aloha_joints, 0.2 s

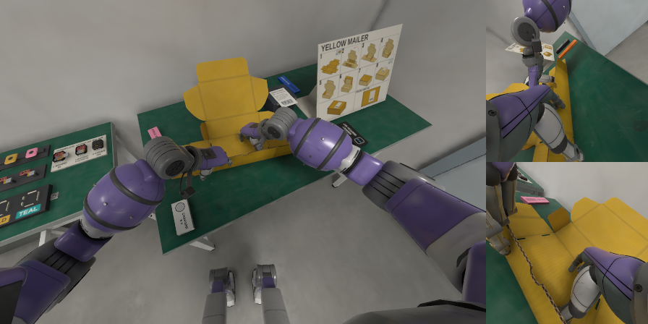R joints 63 31 -58 92 40 -56 13, 528 -57 795, -1 0 -100, 80 60 -1, 49, tips 14 4 123, 14 94 123, 6 44 74, -10 40 66. L joints 39 33 -38 123 35 -72 -14, 409 66 834, 16 11 -98, -49 87 2, 59, tips 15 3 124, 14 -99 125, 6 -44 74, -10 -40 66. Torso joints 447. Base. Head -4 59. Camera 145 -5 1316, 52 -4 -86, -7 -100 0
[0.678, 0.578, -0.664, 2.141, 0.602, -1.257, -0.239, 0.62, 0.015, 0.003, 0.124, 0.014, -0.099, 0.125, 0.006, -0.044, 0.074, -0.010, -0.040, 0.066, 1.100, 0.535, -1.006, 1.603, 0.704, -0.972, 0.235, 0.51, 0.014, 0.004, 0.123, 0.014, 0.094, 0.123, 0.006, 0.044, 0.074, -0.010, 0.040, 0.066, 0.447, 0.000, 0.000, 0.000, -0.069, 1.028]

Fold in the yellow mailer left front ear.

[0.726, 0.626, -0.609, 2.174, 0.700, -1.304, -0.243, 0.62, 0.015, 0.002, 0.124, 0.013, -0.101, 0.124, 0.006, -0.044, 0.075, -0.010, -0.040, 0.066, 1.106, 0.517, -1.021, 1.565, 0.712, -0.987, 0.222, 0.52, 0.013, 0.004, 0.123, 0.016, 0.095, 0.124, 0.006, 0.044, 0.074, -0.010, 0.040, 0.066, 0.447, 0.000, 0.000, 0.000, -0.069, 1.028]
